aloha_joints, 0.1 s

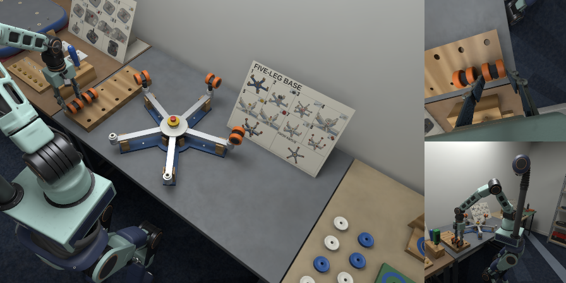R joints -77 42 -45 110 44 46 109, 373 323 96, 0 4 -100, -98 20 1, 61. Torso joints 332. Base. Camera -228 -565 1091, 55 23 -80, 43 -90 4
[-1.352, 0.732, -0.793, 1.915, 0.775, 0.800, 1.894, 0.44, 0.332, 0.000, 0.000, 0.000]

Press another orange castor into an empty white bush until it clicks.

[-1.344, 0.738, -0.782, 1.922, 0.787, 0.783, 1.883, 0.44, 0.332, 0.000, 0.000, 0.000]
